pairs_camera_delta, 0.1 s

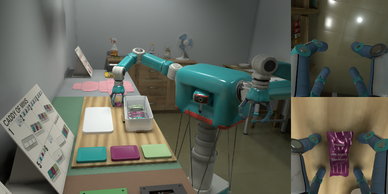R -181 42 1584, -5 95 29, 86 19 -47, 82, tips 0 -48 123, 48 0 123, 0 48 123, -47 0 123. L 423 84 931, -5 95 30, 36 -26 89, 57, tips 0 35 123, 35 0 123, 0 -35 123, -35 0 123. Base. Camera 1323, 5 -95 -30

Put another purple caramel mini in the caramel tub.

R: position x=+0 y=-5 z=-1 rotation rx=+0.0 ry=+0.1 rz=+0.0 grip=-21 thumb thumb_x=+0 thumb_y=+11 thumb_z=+0 index index_x=-12 index_y=+0 index_z=+0 middle middle_x=+0 middle_y=-12 middle_z=+0 ring ring_x=+12 ring_y=+0 ring_z=+0 | L: position x=+0 y=+0 z=+0 grip=-1 thumb thumb_x=+0 thumb_y=-1 thumb_z=+0 index index_x=+0 index_y=+0 index_z=+0 middle middle_x=+0 middle_y=+0 middle_z=+1 ring ring_x=+0 ring_y=+0 ring_z=+0 | base forward=+0 left=+0 turn_left=+0.0
